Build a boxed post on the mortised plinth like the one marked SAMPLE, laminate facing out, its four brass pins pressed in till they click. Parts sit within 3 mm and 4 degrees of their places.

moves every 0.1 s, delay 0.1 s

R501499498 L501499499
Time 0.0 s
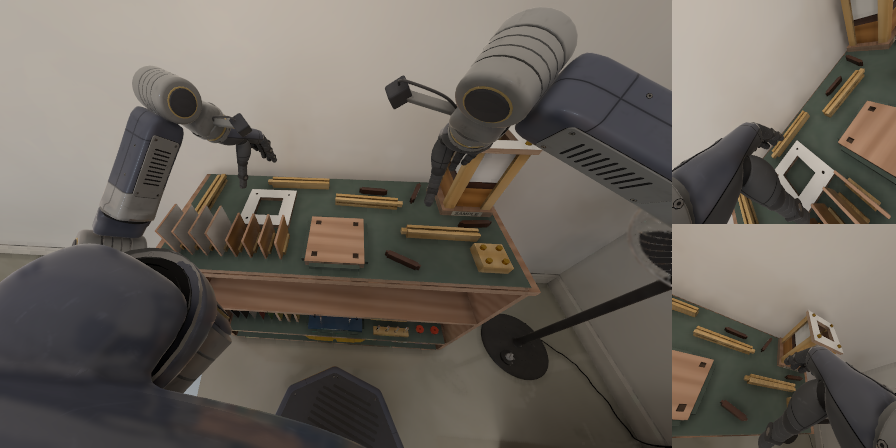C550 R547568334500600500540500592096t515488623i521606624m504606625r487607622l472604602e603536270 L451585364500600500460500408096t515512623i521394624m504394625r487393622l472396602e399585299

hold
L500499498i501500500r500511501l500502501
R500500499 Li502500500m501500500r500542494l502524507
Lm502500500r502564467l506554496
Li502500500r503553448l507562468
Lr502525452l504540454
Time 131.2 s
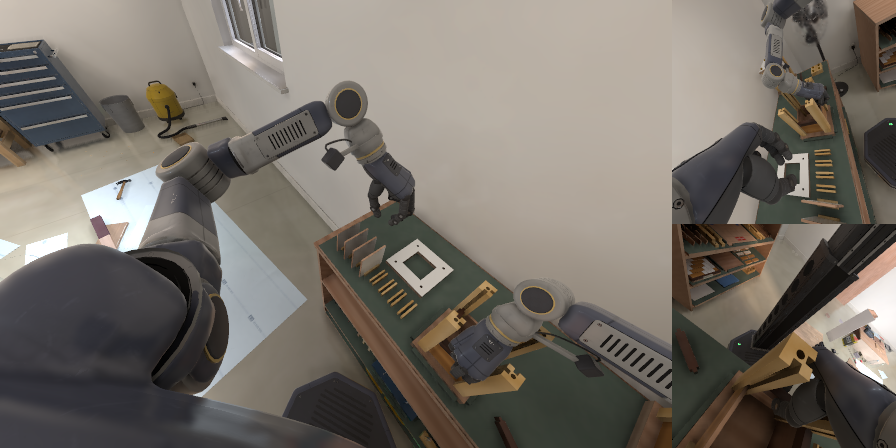C550 R574643270511599509423514438017t514529625i524562625m506561626r490543556l478542550e628569225 L527591331500600500410500544020t515471624i523436625m506436625r490459566l478461560e434565331

R500449499t500496500i500506500r500498506l501498505e503472496
R499445499i500505500r500499505l501499504e502472497
R499447499m501502500r500499503l501498504e500474498 Le500499500
R499454499t501500500r500499505l500499504e499477499
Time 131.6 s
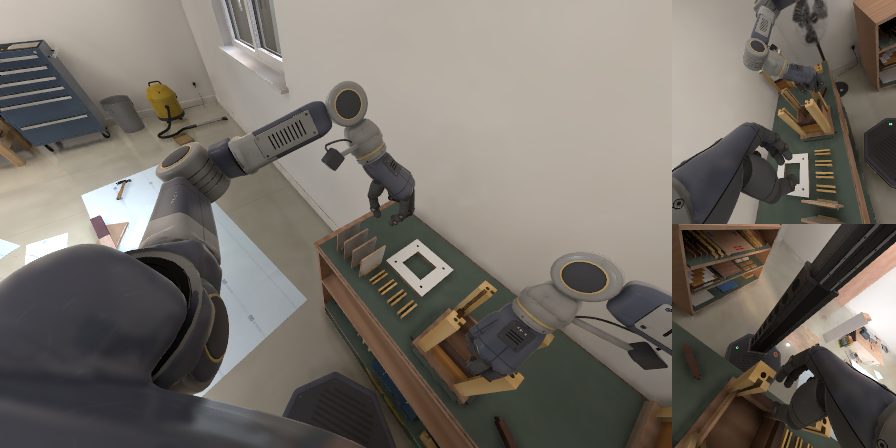C550 R574624270511599509423514438027t514525625i524568625m506568626r490541561l478540555e629560223 L527591331500600500410500544020t515471624i523436625m506436625r490459566l478461560e434565331

R499467499r500499505l500499504e499483499
R499479500
R500490500l501500502
hold
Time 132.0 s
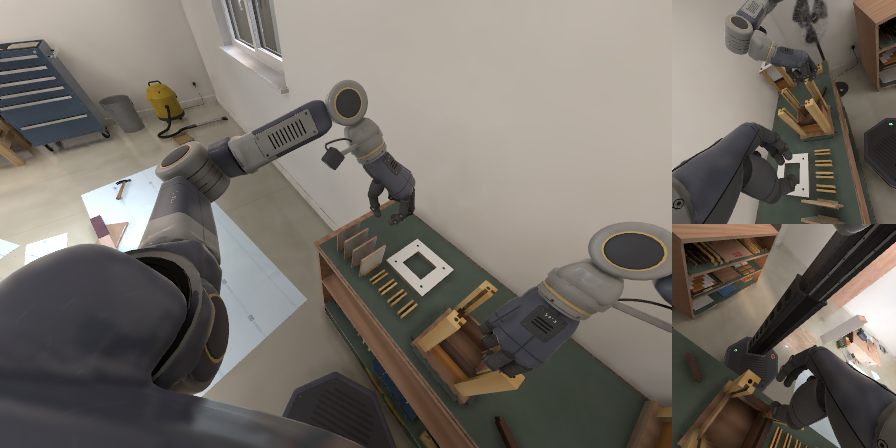C550 R574610270511599509423514438028t515525625i524568625m507568626r490540565l478539559e628551222 L527591332500600500410500544020t515471624i523436625m506436625r490459566l478461560e434564331

hold
hold
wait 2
B498501493
R499499499 B494502480
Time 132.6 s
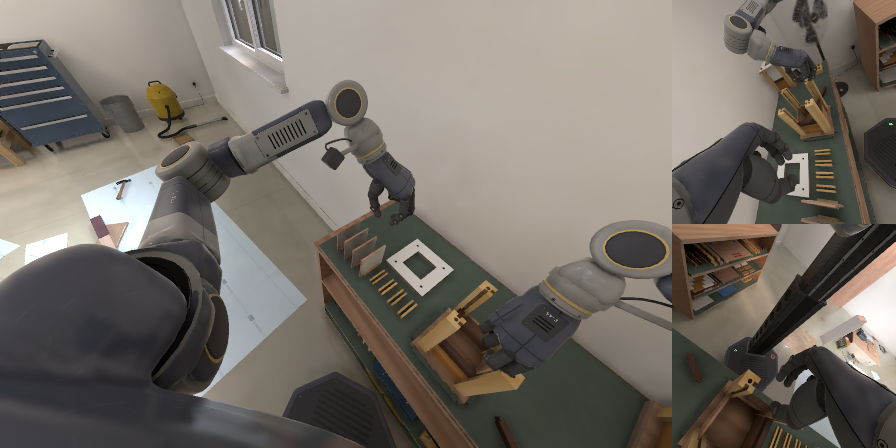C550 R574610270511599509423514438028t515525625i524568625m507568626r490540566l479539559e628551222 L527591331500600500410500544020t515471624i523436625m506436625r490459566l478461560e434564331

B490503465
B486503453
B483504444
B481506436
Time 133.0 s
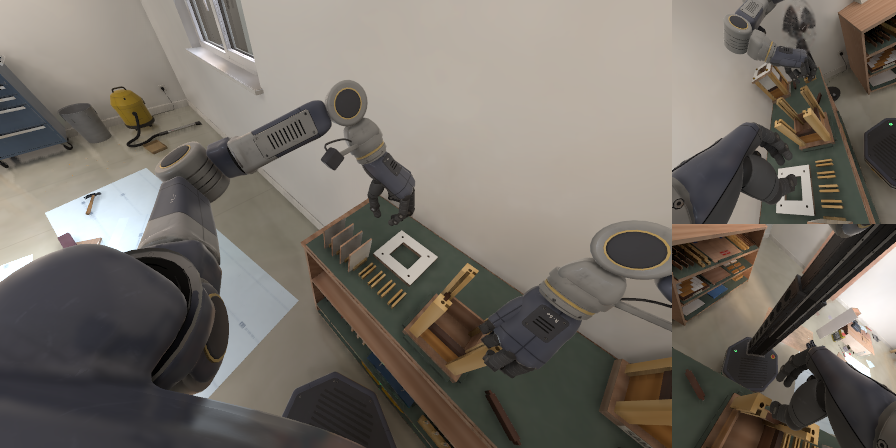C550 R574610270511599508423514438028t515525625i524568625m507568626r490540566l479539559e629551225 L527591331500600500410501544020t515471624i523436625m506436625r490459566l478461560e432564330

B480507431
B480507429
B480506430
B481506433
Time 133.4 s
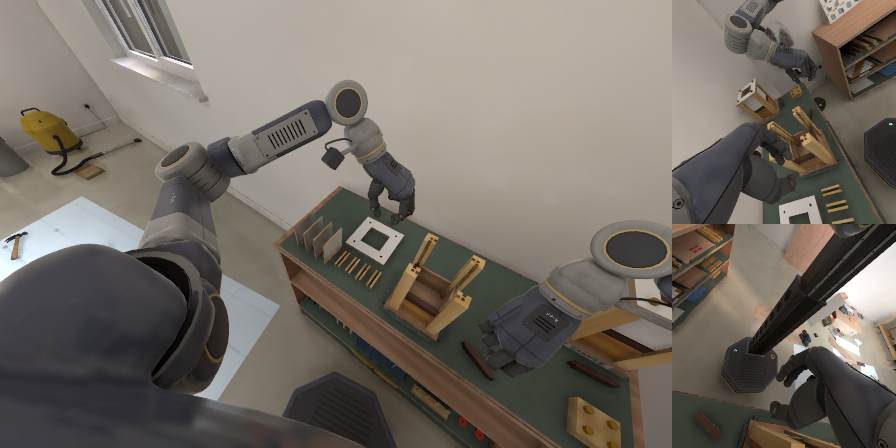C550 R574610270511599509423514438028t515525625i524568625m507568626r490540566l479539559e629551227 L527591332500600500410500544020t515471624i523436625m506436625r490459566l478461560e431564330

B483505440
R499500499 B486504449
B489503460
B492502473
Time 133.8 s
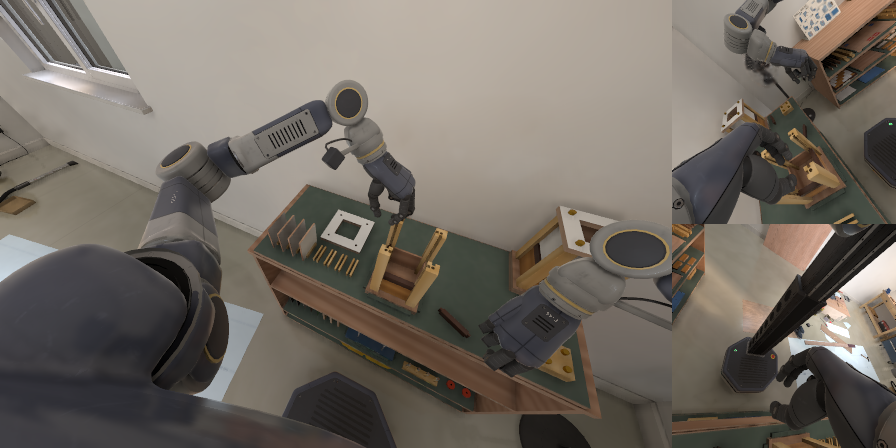C550 R574610270511599509423514438028t515525625i524568625m507568626r490540566l479539559e629551226 L527591332500600500410500544020t515471624i523436625m506436625r490459566l478461560e433564331

B496501487
hold
hold
hold
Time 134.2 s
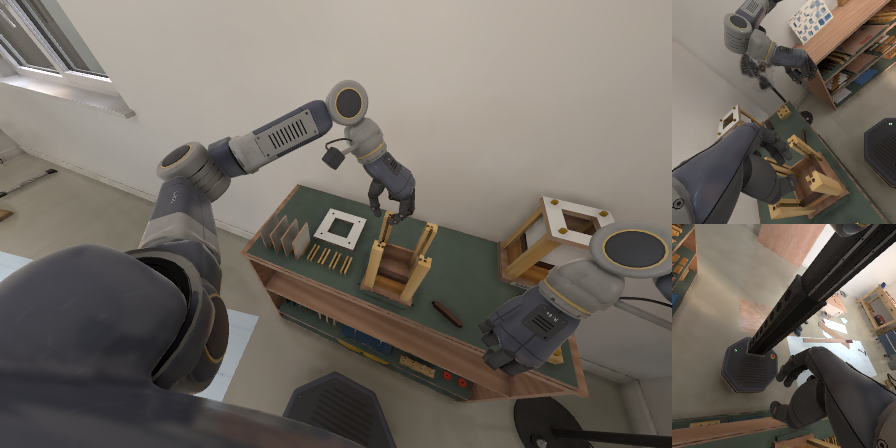C550 R574610270511599509423514438028t515525625i524568625m507568626r490540566l479539559e628551222 L527591332500600500410500544020t515471624i523436625m506436625r490459566l478461560e434564331

hold
hold
R503502501501503501500t500497500i500503500m500503500
R509506505501508502500
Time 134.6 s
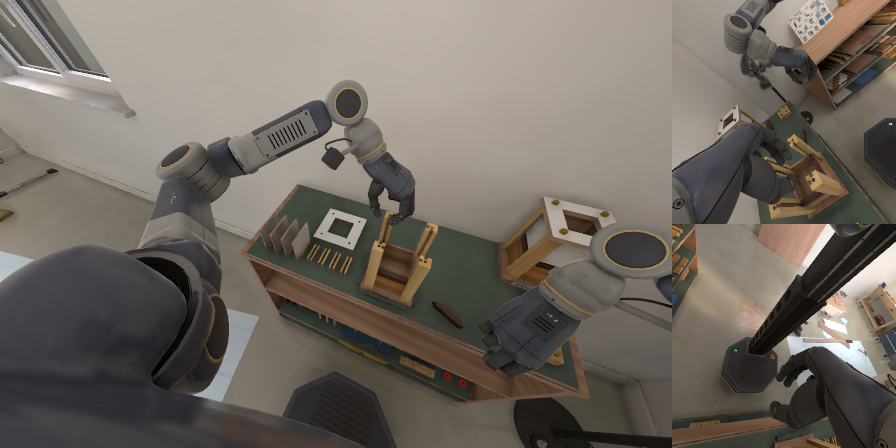C550 R574610270510599509422514438028t515525625i524568625m507568626r490540566l479539559e628551222 L527591331500600500410500544020t515471624i523436625m506436625r490459566l478461560e434564331

R518511509502515503500
R526516514504522504500e500513477
R531519517504527506500e500518473
R534521518505529506500e498521474
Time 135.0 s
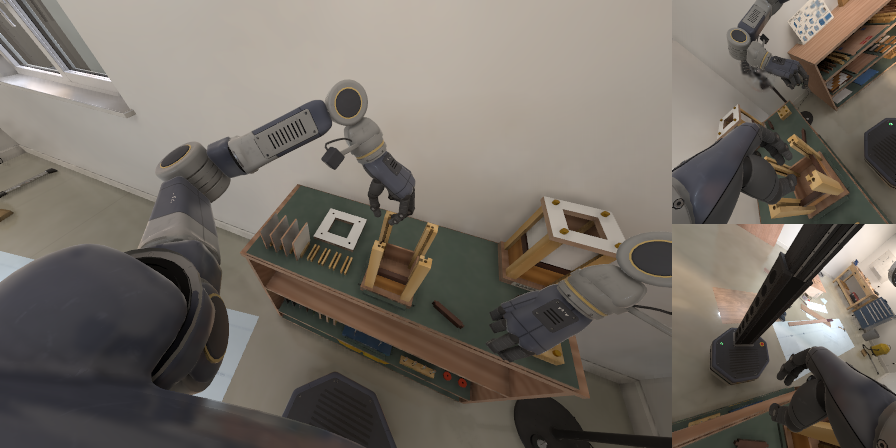C550 R583616276507599510408511462034t515522625i524571625m507571626r490540566l479539559e629555215 L527591332500600500410500544020t515471624i523436625m506436625r490459566l478461560e434564331

R535522518505530506500e496523477
R535521519505530506500e496522481
R534522519505530506500e495521484
R534522519505530506500e494524487
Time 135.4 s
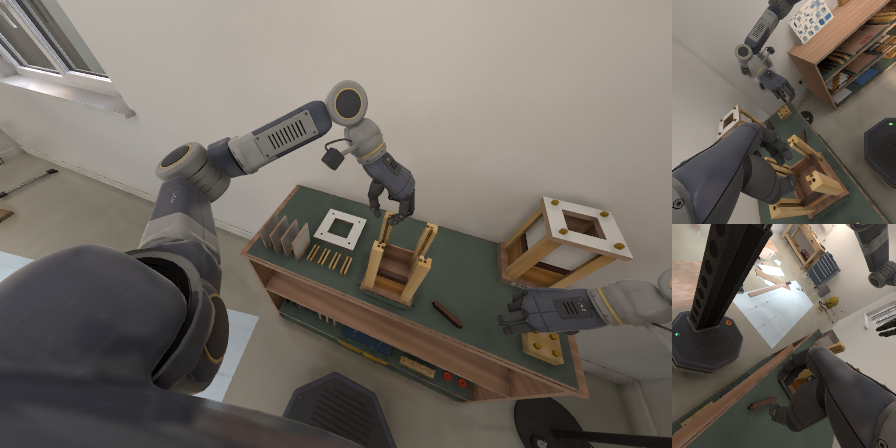C550 R599626285503599515400502508034t515522625i524571625m507571626r490540566l479539559e627565205 L527591332500600500410500544020t515471624i523436625m506436625r490459566l478461560e434564331

R535521519505530506500e493524489
R534522519505530506500e493524492
R534521519505530506500e493522494
R534521519505530506500e493522496
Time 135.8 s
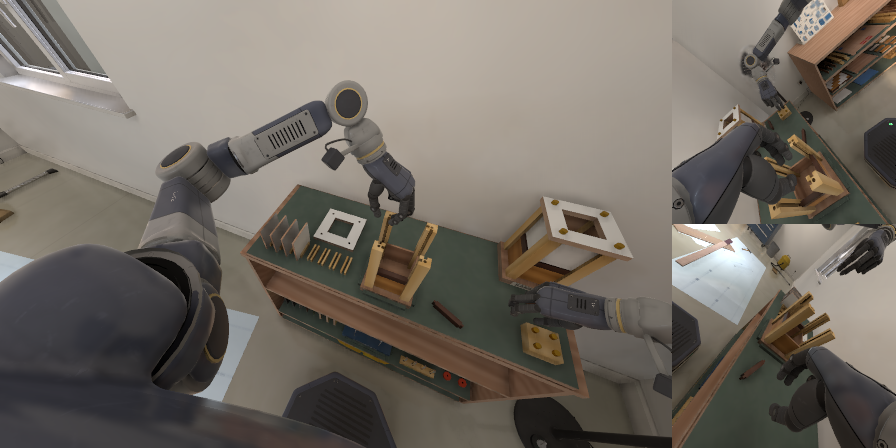C550 R615636294501598521415490552034t515522625i524571625m507571626r490540566l479539559e624576199 L527591332500600500410500544020t515471624i523436625m506436625r490459566l478461560e434564331

R533522520505530505500e493522499
R533521520505530505500e493521502
R533521520506530506500e493520504
R533521520506530506500
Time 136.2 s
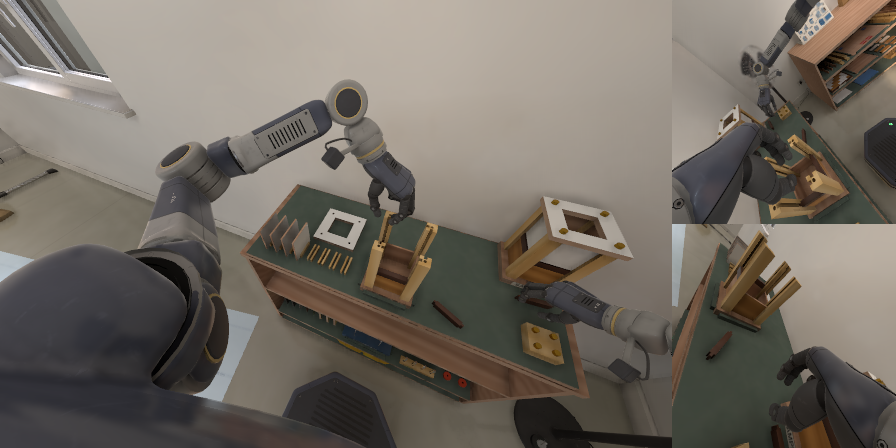C550 R631646304502596527449478583034t515522625i524571625m507571626r490540566l479539559e621585198 L527591332500600500410500544020t515471624i523436625m506436625r490459566l478461560e434564331

R533521520505530506500
R533520520505530506500
R532521521505531505500e499510518
R531521521505530505500e502506524
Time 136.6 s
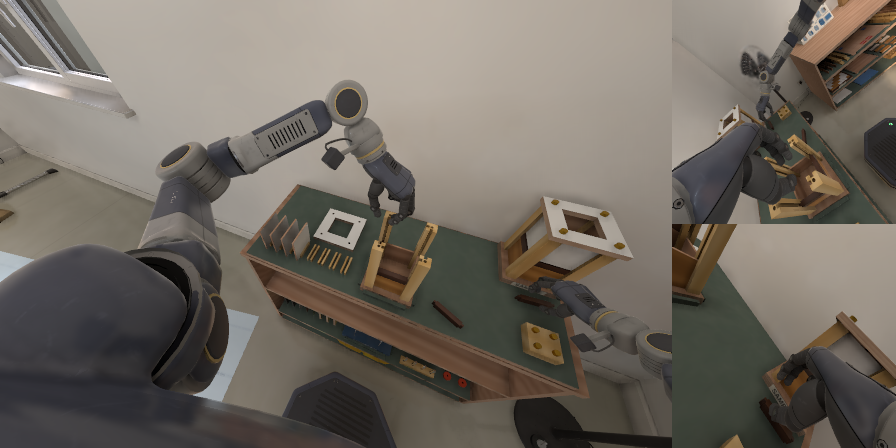C550 R646656313506595532495469595034t515522625i524571625m507571626r490540566l479539559e618594203 L527591332500600500410500544020t515471624i523436625m506436625r490459566l478461560e434564331

R525523517504524504500
R517526512503517503500
R509522507502509502500
R502515503501504500500
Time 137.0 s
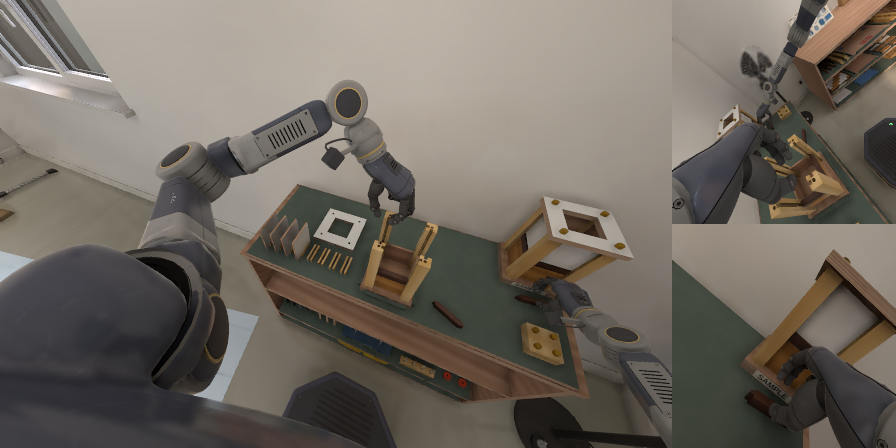C550 R657669319510594534528465589034t515522625i524571625m507571626r490540566l479539559e616601213 L527591331500600500410500544020t515471624i523436625m506436625r490459566l478461560e434564331

R499507501
hold
R498499500
hold
hold
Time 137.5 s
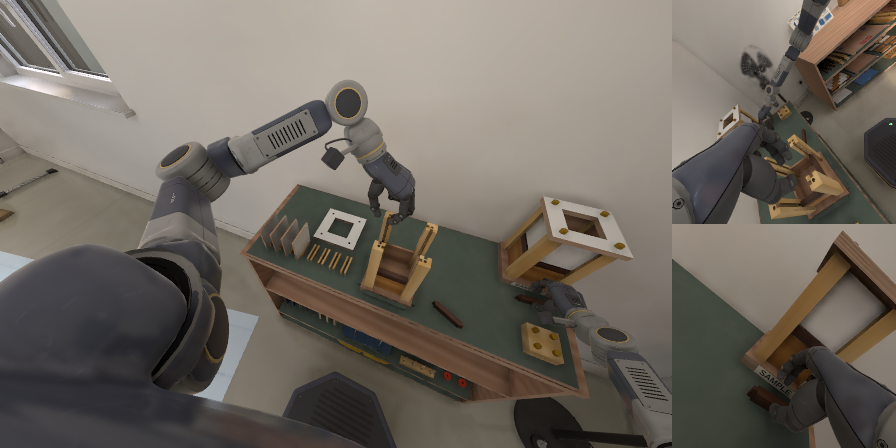C550 R657671320511593534529464589034t515522625i524571625m507571626r490540566l479539559e614603214 L527591331500600500410500544020t515471624i523436625m506436625r490459566l478461560e434564331

hold
R498498500
hold
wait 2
R499506499t500506500i500495500m500494500
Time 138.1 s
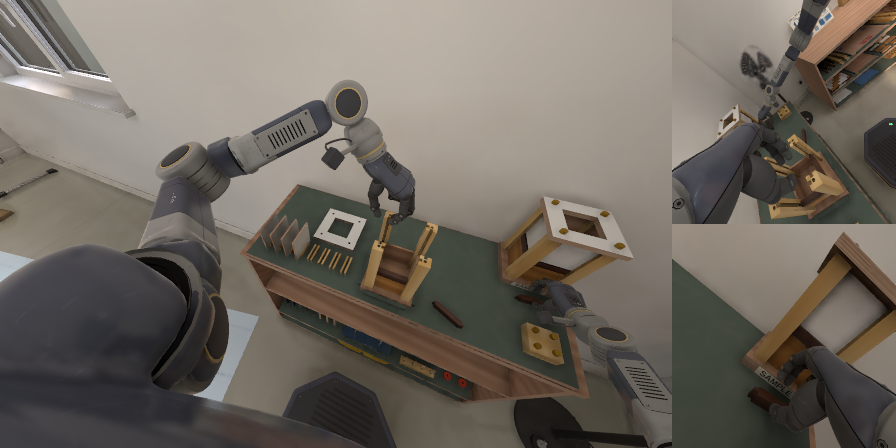C550 R657671320511593534529464589034t515522625i524571625m507571626r490540566l479539559e614603214 L527591331500600500410500544020t515471624i523436625m506436625r490459566l478461560e434564331

R498513499
R498514500t500506500i500495500m500494500
R499511499t500505500i500495500m500494500
R499506499t500505500i500495500m500494500
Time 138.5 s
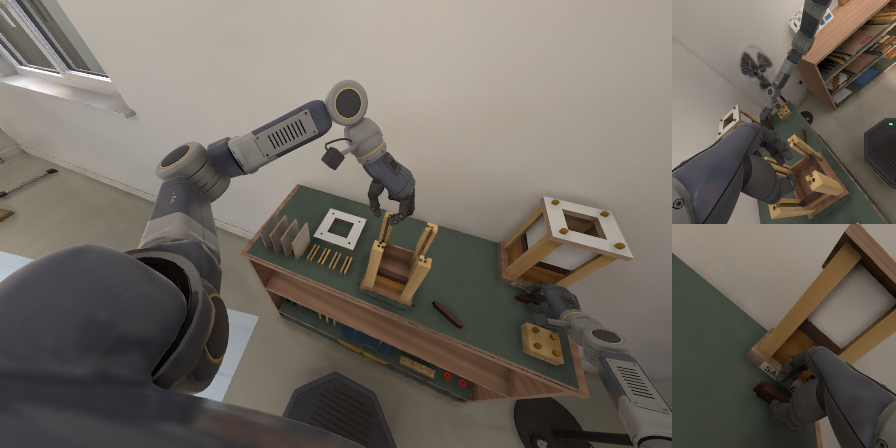C550 R657675320511593534529464589023t515528625i524566625m507565626r490540566l479539559e611608216 L527591331500600500410500544020t515471624i523436625m506436625r490459566l478461560e434564331

R499501499t500505500i500495500m500494500
Rt500505500i500495500m500494500
R499499499t500500499i500495500m500499499
Rt500502500i500498500m500497499
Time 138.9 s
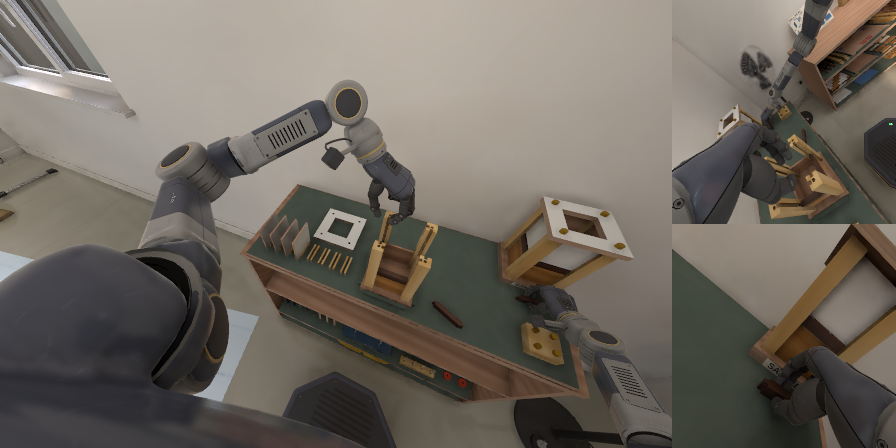C550 R657677320511593534529464589014t515531625i524561626m507560627r490540566l479539559e610609217 L527591331500600500410500544020t515471624i523436625m506436625r490459566l478461560e434564331

Rt501509497i499497498m499495497l500500499
Rt501517495i499495498m499492497r500500497l500500498
R499498499t502521493i499493497m499491496l501500497
R499492499t502519494r500500497
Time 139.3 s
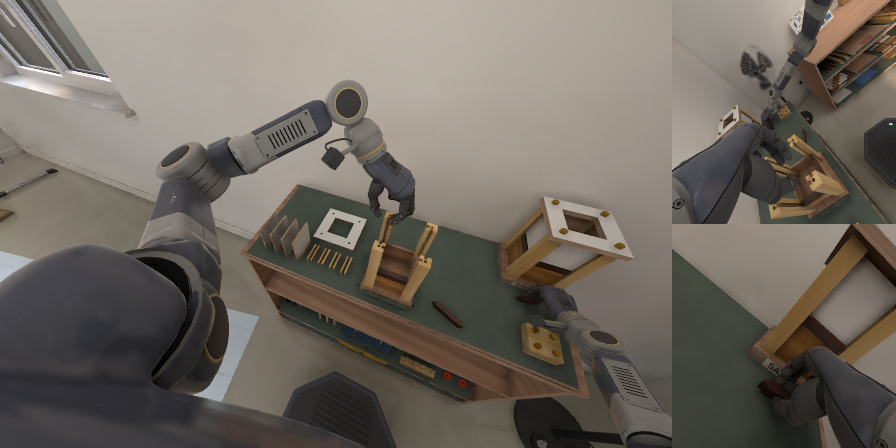C550 R657677320511593534529464589012t515533624i524560625m506559626r490540564l479539558e610609217 L527591331500600500410500544020t515471624i523436625m506436625r490459566l478461560e434564331

R498485500500499500500i498492497r500500497l501501497e511487496
R493475501500496500500t501518494m500491496r500500497e516479492
R485467502500493500500l500500498e518473488
R472464502500488500500r500500497l500500498e518471487
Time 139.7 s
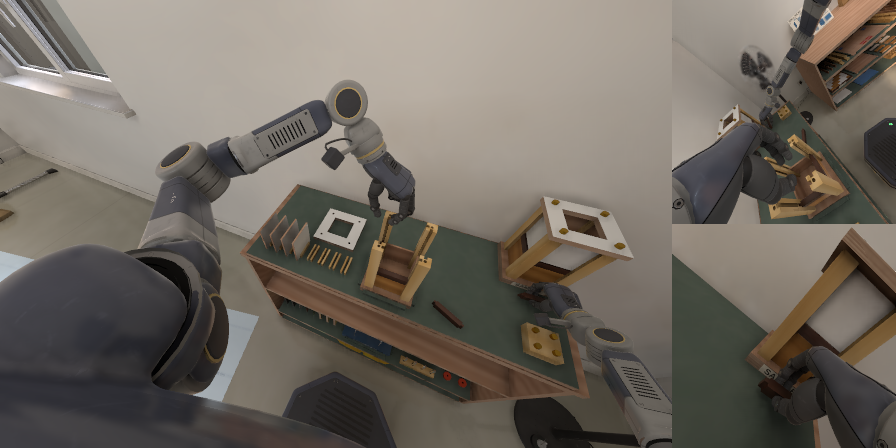C550 R656671320510593534526464590011t515533624i523560625m506559626r490540561l479540555e614604214 L527591331500600500410500544020t515471624i523436625m506436625r490459566l478461560e434564331

R462463503499484500500e515473489
R458461504498482500500e512475492
R457461505499481500500r500501498l500501498e510478496
R458461505499481500500e509479499
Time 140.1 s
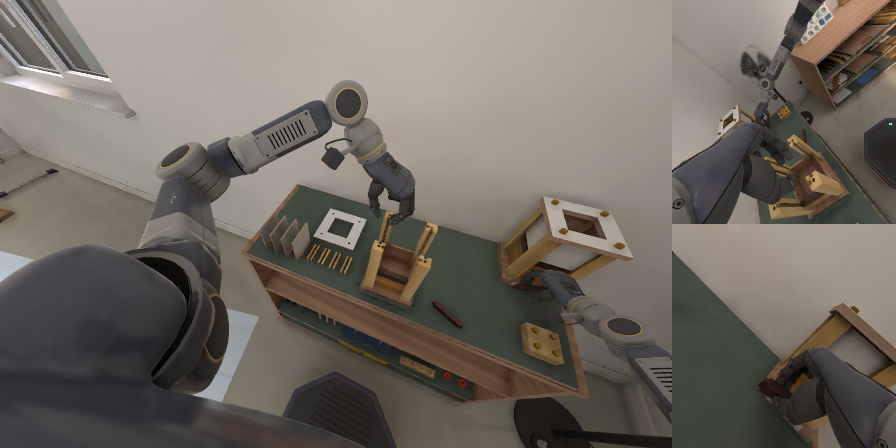C550 R638653322502594534502466594011t515533624i523559625m507559625r490540559l479540553e622589208 L527591331500600500410500544020t515471624i523436625m506436625r490459566l478461560e434564331

R458461505499481500500e509479504
R457463506499480500500e508480508
R455464506499480500500r500501499l500501499e506485510
R454466506499480500500e505487514
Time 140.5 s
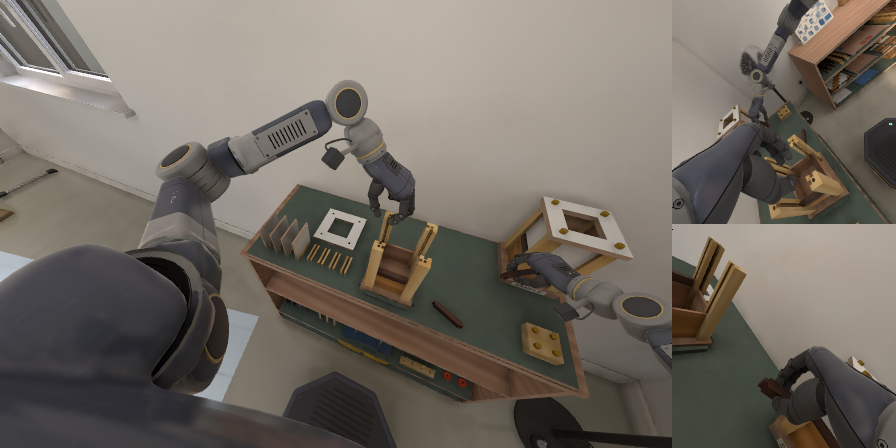C550 R619637324493595531474468591011t515533624i523559625m507559625r490541557l479541551e625579210 L527591332500600500410500544020t515471624i523436625m506436625r490459566l478461560e434564331

R453468506499479499500e505487518
R451471506499478499500r499502499e504489523
R450473506499478500500e503490527
R449475506499478500500e501491532
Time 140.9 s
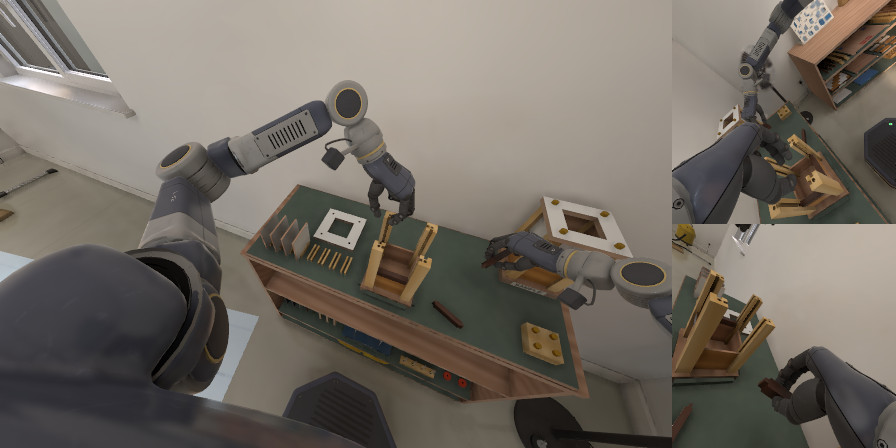C550 R601625326486595527449470581011t515533624i523559625m507559625r490542556l478541551e627575216 L527591331500600500410500544020t515471624i523436625m506436625r490459566l478461560e434564331

R449478506498477500500e499492536
R448479507498477500500e496493542
R448480507499478500500e493493544
R453485506499480500500e491494540
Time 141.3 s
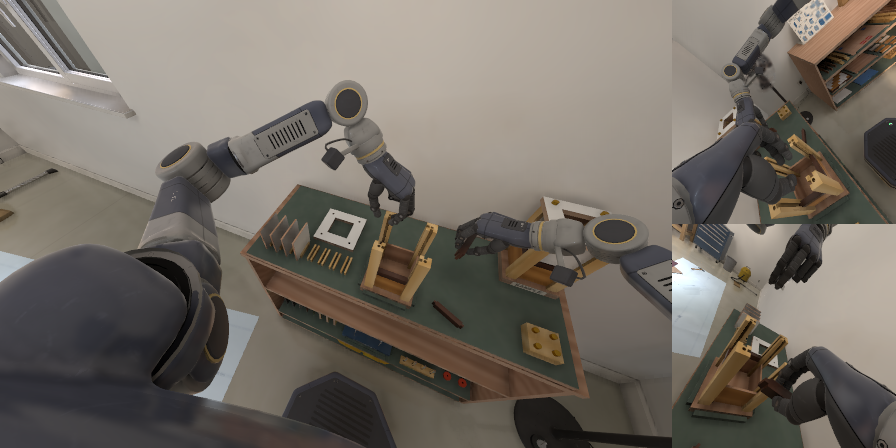C550 R575614329478596516421472555011t515533624i523559625m507559625r490543556l478541551e626570236 L527591331500600500410500544020t515471624i523436625m506436625r490459566l478461560e434564331

R461491504499483500500e490497535
R476500502500489500500e492503522
R490508500e495506511
R498508499
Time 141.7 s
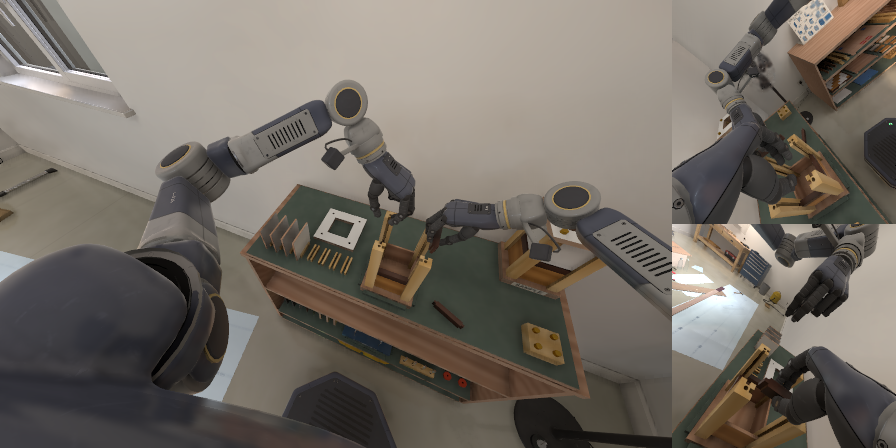C550 R561611330475596510411473538011t515533624i523559625m507559625r490543556l478541551e623569245 L527591331500600500410500544020t515471624i523436625m506436625r490459566l478461560e434564331

R500503498500500500500
hold
hold
hold
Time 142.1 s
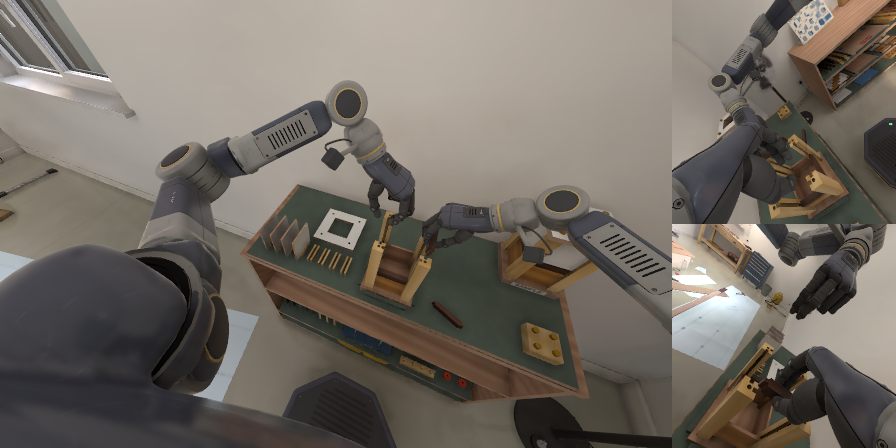C550 R560613330475596510411473537011t515533624i523559625m507559625r490543556l478541551e623570246 L527591331500600500410500544020t515471624i523436625m506436625r490459566l478461560e434564331

hold
hold
R501500499
hold
hold
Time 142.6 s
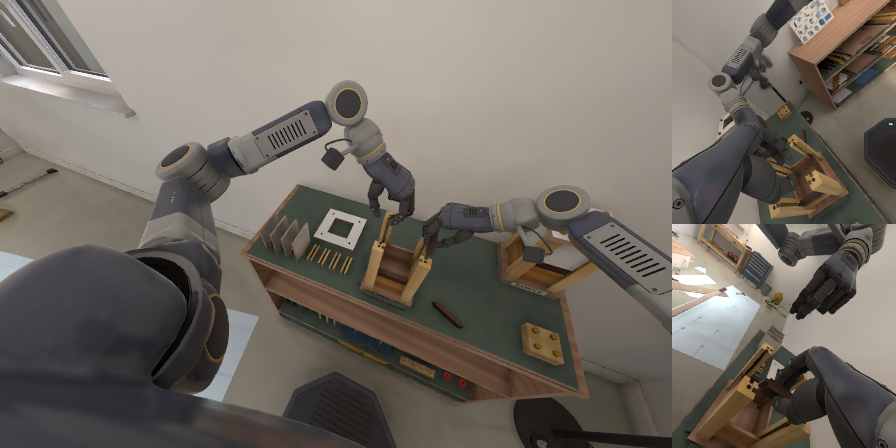C550 R561613330475596510411473537011t515533624i523559625m507559625r490543556l478541551e623570245 L527591331500600500410500544020t515471624i523436625m506436625r490459566l478461560e434564331

hold
R499500499500500499500
R498500499499499497500
R497501499498498494500t500518494i500493498
R497501500497498493500
